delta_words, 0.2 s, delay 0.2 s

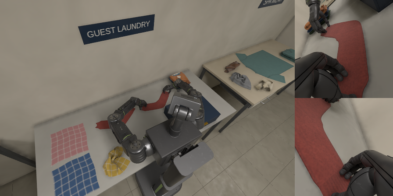R 266 1101 997, -6 99 11, -100 -6 3, 35, tips 12 15 105, 18 63 106, 4 63 105, -11 63 102, -23 65 92. L 12 1102 785, 0 100 0, -74 0 -67, 35, tips 13 -16 104, 18 -64 105, 3 -63 105, -10 -64 102, -23 -65 92. Base. Camera 1116, 4 77 64, 100 -5 0

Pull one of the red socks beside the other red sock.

R left 3 down 2 tipaway 0 close 17t501509500i500489500m500492500r500492500l500493500 L right 5 down 1 away 5 tipaway 0 close 14t500493500i500507500m500508500r500508500l500508500 B500500500
